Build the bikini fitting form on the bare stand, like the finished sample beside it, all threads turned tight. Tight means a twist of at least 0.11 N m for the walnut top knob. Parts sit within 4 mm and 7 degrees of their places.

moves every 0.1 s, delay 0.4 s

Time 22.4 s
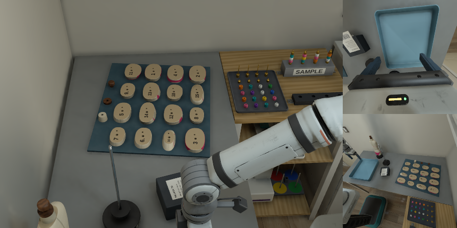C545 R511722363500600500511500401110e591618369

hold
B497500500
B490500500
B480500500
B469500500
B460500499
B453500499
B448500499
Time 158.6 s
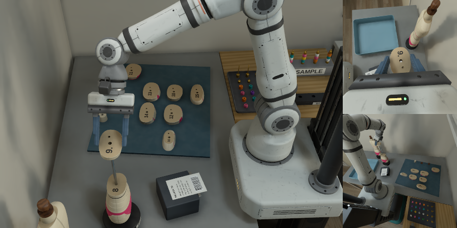C545 R458699417495582443400493499058e547618461

R499526501
R500533501
R500541501
R499545501
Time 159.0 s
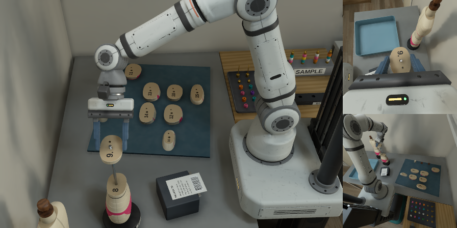C545 R458705418499579439400498499058e542619462

R499544501
R499544501
R499542501
R499530501
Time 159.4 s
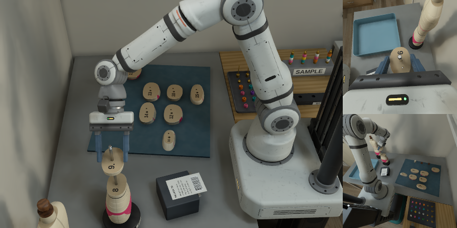C545 R458718418500578437400500499058e535622461

R499515501
R499505501
hold
hold
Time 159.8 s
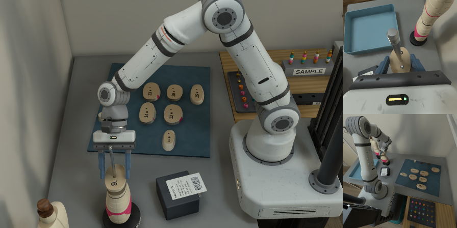C545 R457736418500577437400500499058e525627461

R499503500501500500514
hold
R499502500
hold
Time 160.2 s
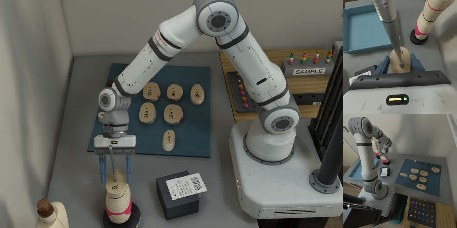C545 R457739418500577437400500499058e522628460

hold
hold
hold
hold
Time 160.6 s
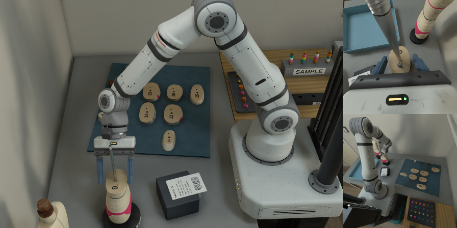C545 R457740418500578437400500499072e522629460

R501492510
R501485521
R501478538500502500500
R503477550499505500505
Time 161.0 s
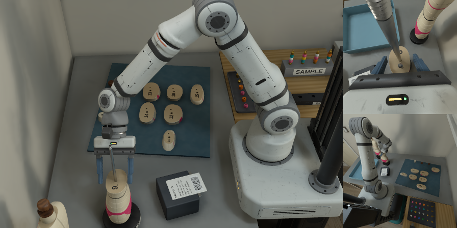C545 R457740418500578437400500499072e522629460

R505485560499510500500
R508496565499514500500
R511506565498516500500
R513511565498515500500
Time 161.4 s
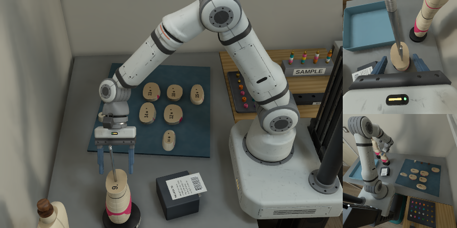C545 R457735426500578437400500500072e526626464

R515514565499513500500
R516516564499510500500
R517518563499508500500
R518519563499506500500
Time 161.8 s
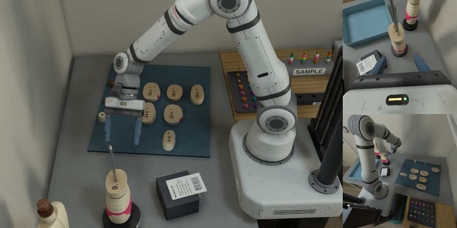C545 R460732451488576436402500518077e533623474

R519519562499503500500
R520520562499501500500
R520521562499499500500
R521522561499498501500
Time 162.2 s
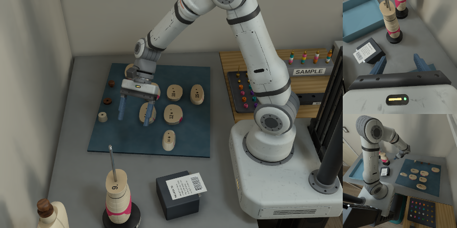C545 R466738478478575437406500533077e534625486

R522523560500496501500
R522523560500495500500
R523523560500494500500
R524524559499492500500
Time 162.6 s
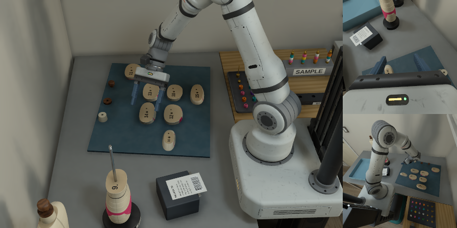C545 R474745503476573436406500535077e533631502

R524525559499491500500
R524525558499490500500
R524526557500490500500
R524527554500489500500
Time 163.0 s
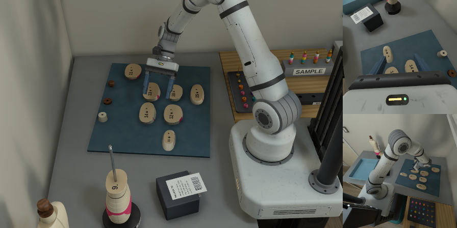C545 R483754528479572434404500529077e532641519

R519529544500491500500
R514530531500493500500
R507526517
R503519507
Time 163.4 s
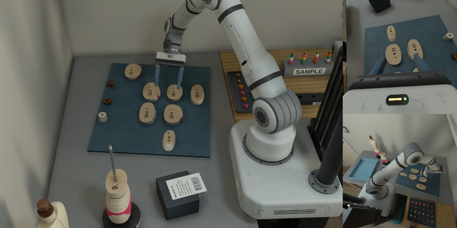C545 R493764552488571431401500517077e533656536

R500510502
hold
hold
hold
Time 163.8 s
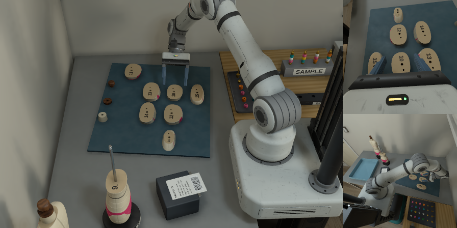C545 R500775566495571429400500507077e534671546

R500507500
R500513500
R500517500
R499515500
R500514499
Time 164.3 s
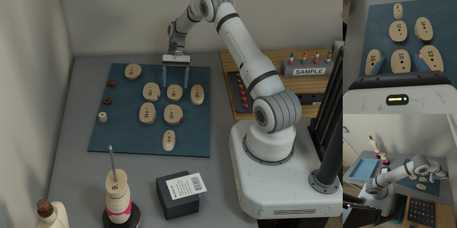C545 R500778566495571430400500507077e533673547

R500511500
R500507500
hold
hold
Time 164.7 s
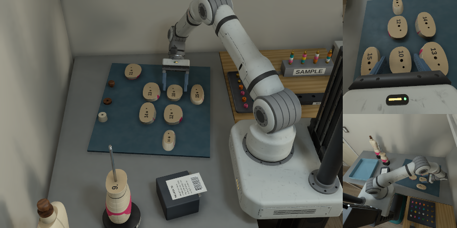C545 R500783566495571430400500507077e532677548

R500499500500500500476
hold
hold
R500500500
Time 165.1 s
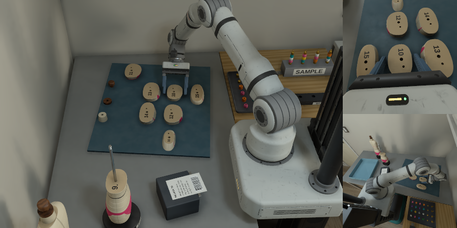C545 R500787566495571430400500507077e532679549

hold
hold
hold
hold
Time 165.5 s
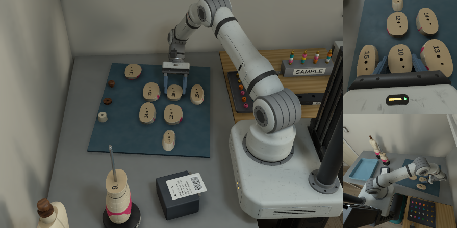C545 R500786566495571430400500507065e532679549

R500489500
R500476498
R498463491500501500500
R495458481500502500500
R491455468500504500500
R488456456501505500500
R487457450501505501500
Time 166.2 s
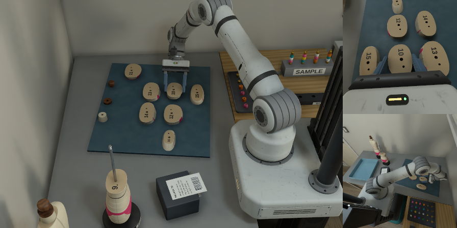C545 R500782566495571430400500507064e533676548

R486457449500504501500
R486458449500504501500
R486458449500504501500
R486459448500503500500
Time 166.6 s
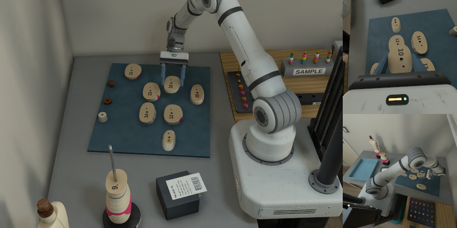C545 R496765554491572431401500512064e534657537

R485460448501502500500
R485461447501501501500
R485461446
R485462447500500501500
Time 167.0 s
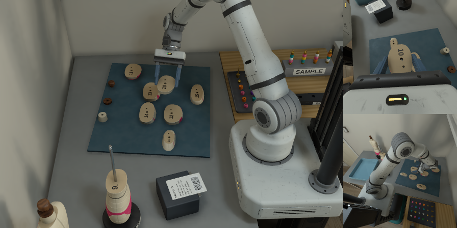C545 R491748533486572432402498518064e536639520

R484462447
R484463445500499501500
R484464444501498501500
R483466444501497501500
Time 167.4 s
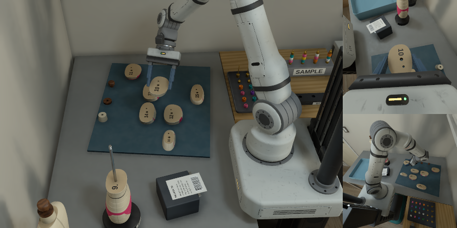C545 R485732511484574434402497520064e541626500

R482467444500496501500
R482468443500495501500
R482469443500494501500
R482470442500493501500
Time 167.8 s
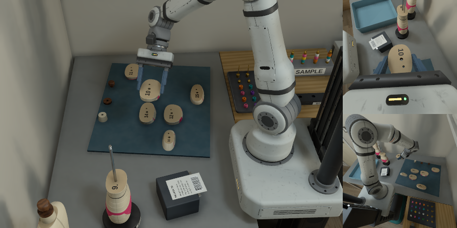C545 R479717489484574435402496519064e549619484

R481472441500493501500
R480476439500493501500
R481482438500493501500
R481492440
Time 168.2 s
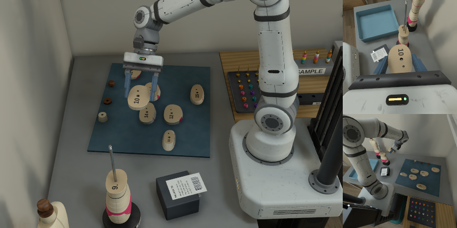C545 R472704465488575435401495512064e555616473

R482500445500498501500
R486506455
R489509466499499500500
R492511478
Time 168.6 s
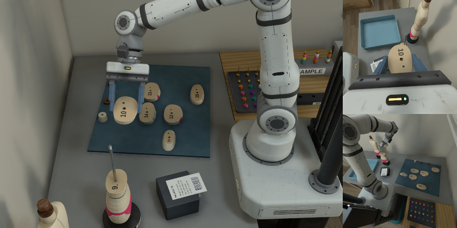C545 R465695441494576435400494502064e554616468

R495511486500500500500
R498506493
hold
hold
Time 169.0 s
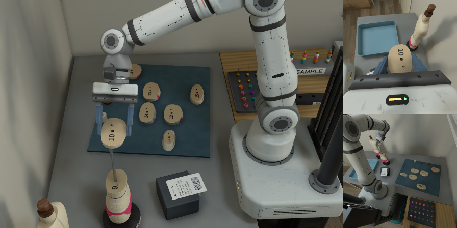C545 R460696422495576435400493500064e548617464

hold
R500501500
R501502500
R501506500
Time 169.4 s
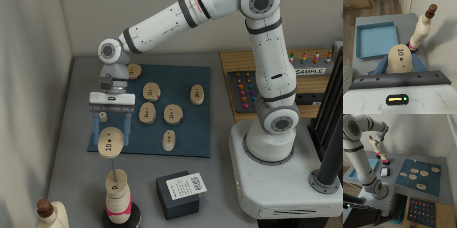C545 R458699418495576435400493500064e546618463

R501510500
R500512500
R500511500499500500500
R500513501496500496500
R499517501493500493500
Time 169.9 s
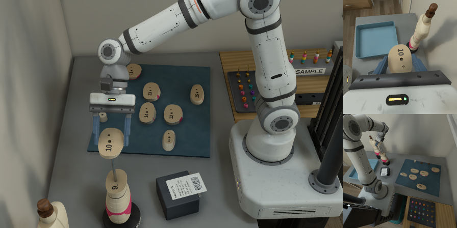C545 R458700418495576435400493500064e546618463

R499523501494500494500
R500526500
R500530500
R500535500501500500500
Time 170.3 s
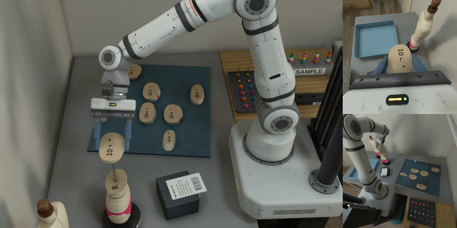C545 R458705418496574433400495500064e543619463

R499538501
R500538501
R500538501
R500536501
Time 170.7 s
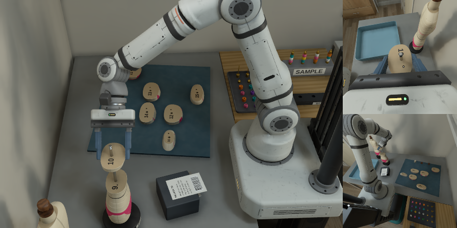C545 R458715418500570429400500500064e535622463

R500525501
R500513501
R500505501
hold
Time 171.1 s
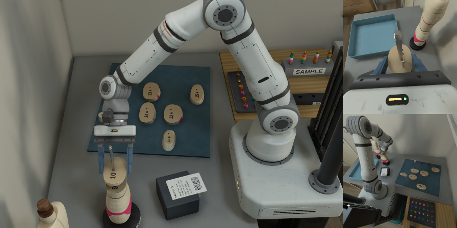C545 R458731418500571429400500500064e526626463

hold
R500502501501500500514
hold
R500501500
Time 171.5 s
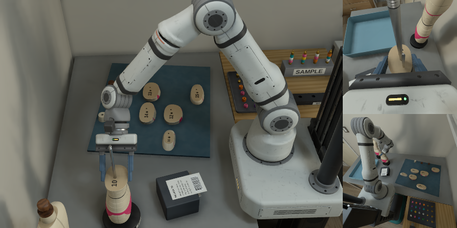C545 R458738418500571429400500500064e521629463

hold
hold
hold
hold
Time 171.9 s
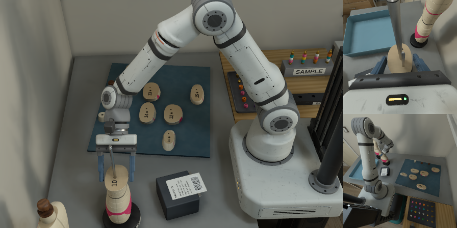C545 R458739419500571429400500500078e521629463

R500493511
R500485523
R500478541499497500500
R502478553499492499506
R502486563499484499500
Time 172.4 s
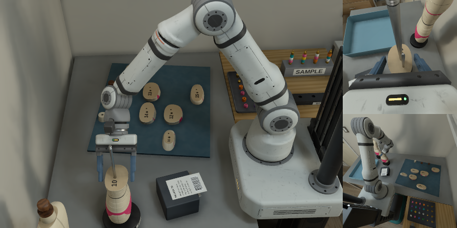C545 R458738418500571430400500500078e521629462

R503496568500475500500
R504506570500468500500
R505511571499465499500
R505515571499463499500
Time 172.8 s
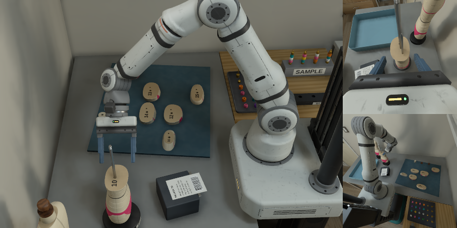C545 R458731433503571429400500495078e525627469

R504516572500462500500
R504517573500462500500
R504517573500462499500
R503518574500462499500
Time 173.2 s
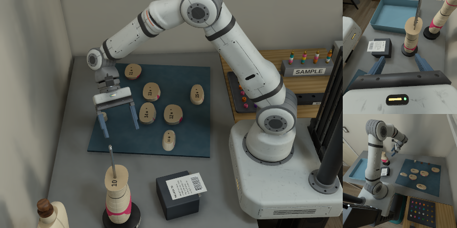C545 R460731461531570436410500457084e514636480

R501518574500462500500
R501518575500461500500
R500519575501461500500
R499520574501461500500
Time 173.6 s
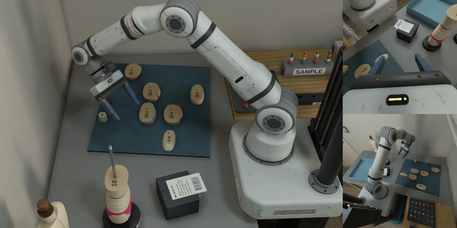C545 R461738491559570459443500418084e502649489

R498520574501461500500
R496520574500460500500
R495521574500460501500
R494522573500460501500
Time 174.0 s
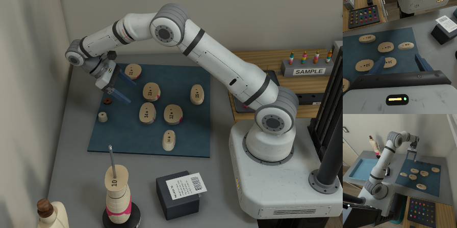C545 R461745521572569494493500400084e496660495

R494522573500460501500
R492522572500460501500
R492523570500460501500
R491524568500460501500
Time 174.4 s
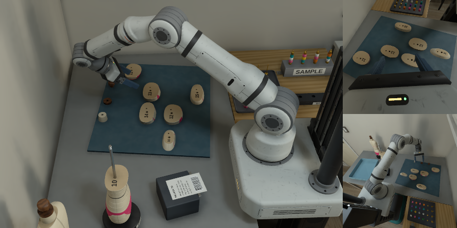C545 R460753551564570532545500410084e495664500

R491526563499462501500
R492528551499468501500
R494529537500476500500
R496526521500485500500
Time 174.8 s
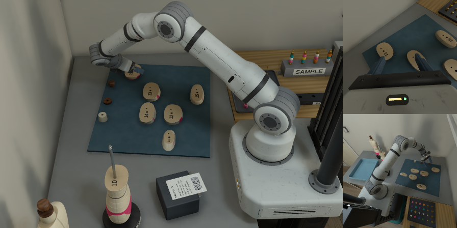C545 R457761581538570560584500446084e499664508

R497521509
R498512502500497501500
hold
hold
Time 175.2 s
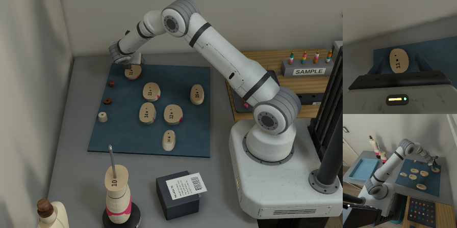C545 R455772603509571570599499487084e504668519

hold
R500506500500501500500
R500512501
R500516501
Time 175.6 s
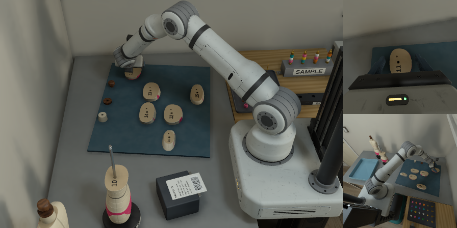C545 R454777605505571571600500494084e503672522

R500516500
R500513500
R500511500
R500506500
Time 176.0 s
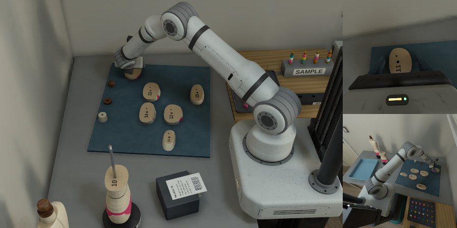C545 R454780605505571571600500493084e503674522

hold
hold
R500500500500500500476
hold
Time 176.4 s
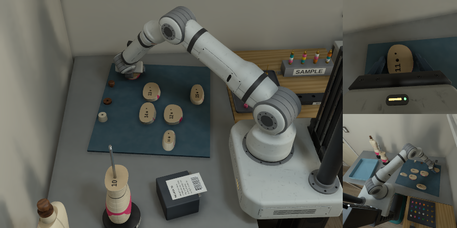C545 R454785605505571571600500493084e501678523

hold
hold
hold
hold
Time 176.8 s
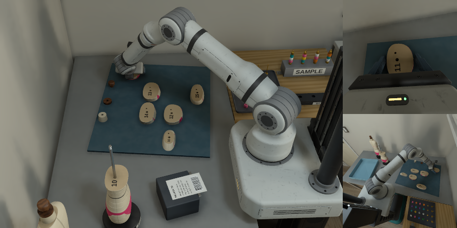C545 R454786605505571571600500493078e501678523

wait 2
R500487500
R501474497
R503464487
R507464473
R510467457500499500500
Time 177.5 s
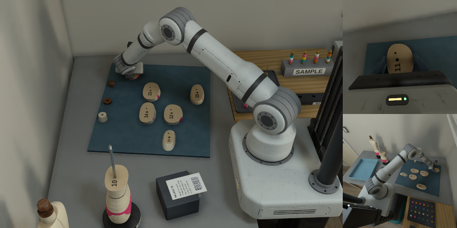C545 R454786605505571571600500493071e501678523

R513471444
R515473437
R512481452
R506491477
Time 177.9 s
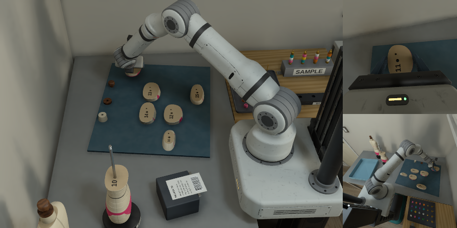C545 R455774600505570571600500493073e504667519

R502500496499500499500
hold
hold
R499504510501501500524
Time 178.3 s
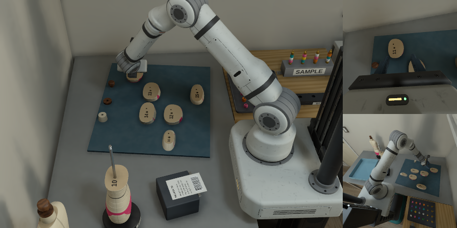C545 R460763578503570571600501494060e508650505

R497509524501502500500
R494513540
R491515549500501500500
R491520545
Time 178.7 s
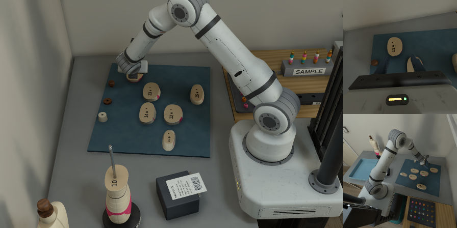C545 R461763577504571571600500494060e509650505

R492524534499499501500
R495523519
R499517509
R499510502
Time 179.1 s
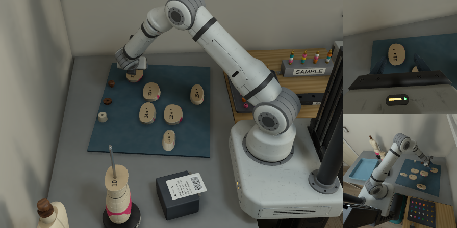C545 R459768591506570571600500492081e506658513

hold
hold
hold
R500505499
